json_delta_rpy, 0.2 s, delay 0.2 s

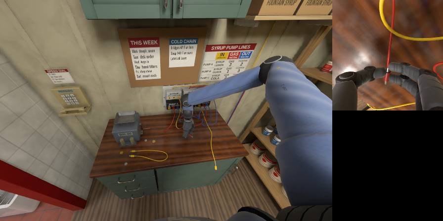R 695 -284 954, -4 -15 -99, 71 -70 8, 4, tips 0 -15 159, 15 11 159, -15 13 160. Base. Camera 142 -18 1734, 75 -10 -65, -13 -99 0

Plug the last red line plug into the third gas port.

{"arm": {"position": {"x": 4.6, "y": -4.0, "z": 27.4}, "rotation": {"roll": -0.3, "pitch": -0.2, "yaw": -16.1}, "grip": 0.00}}
